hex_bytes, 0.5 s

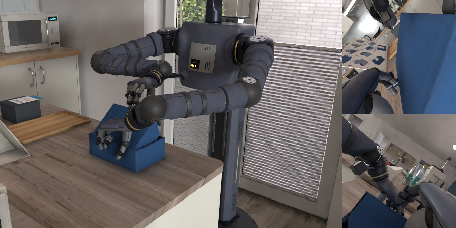R -96 358 1096, -21 80 -56, -40 -59 -70, 60, tips 15 9 124, 24 83 125, 6 83 126, -10 40 66, -22 39 59. L -172 454 990, -29 96 3, 78 26 -57, 51, tips 16 -14 125, 24 -79 125, 6 -80 126, -10 -40 66, -21 -39 60. Base. Camera 1379, 1 32 95, 100 -2 0

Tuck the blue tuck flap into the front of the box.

7C07AC97C94482783D6B080481C7FF800800800800800800800800800800800800800800800800800800793800800800800800800800800800800800800800800800800800800
